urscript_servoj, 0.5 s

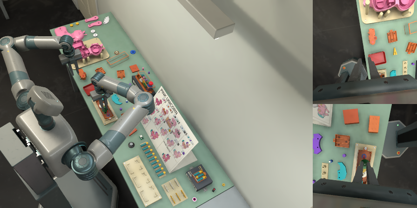R joints 94 -4 -98 101 -86 84 29, 439 141 872, -2 -7 -100, -97 25 0, 13. L joints 110 79 -100 126 98 -95 -58, 437 434 966, 0 0 -100, 97 -26 0, 24. Torso joints 645. Base. Camera -102 -816 2421, 42 40 -81, 72 -69 4
servoj([1.6429, -0.0782, -1.7189, 1.7609, -1.4955, 1.4668, 0.5123]) # right
rq_move(230) # right
servoj([1.9149, 1.3779, -1.7532, 2.1936, 1.7113, -1.6533, -1.0195]) # left
rq_move(208) # left
set_torso([0.645])
set_base([0.000, 0.000, 0.0000])

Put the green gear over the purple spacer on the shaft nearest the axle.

servoj([1.6258, -0.0808, -1.7340, 1.7561, -1.5148, 1.4558, 0.5122]) # right
rq_move(255) # right
